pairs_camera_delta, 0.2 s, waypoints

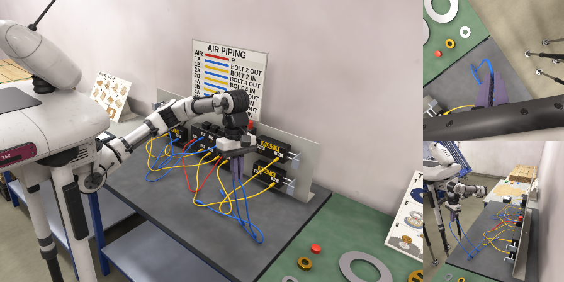R 77 104 920, 5 96 28, -89 17 -41, 5. Base. Camera 1705, 4 -89 -46

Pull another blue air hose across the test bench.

position x=+3 y=-48 z=+2 rotation rx=-1.4 ry=+30.9 rz=+16.0 grip=-4 | base forward=+0 left=+0 turn_left=+0.0
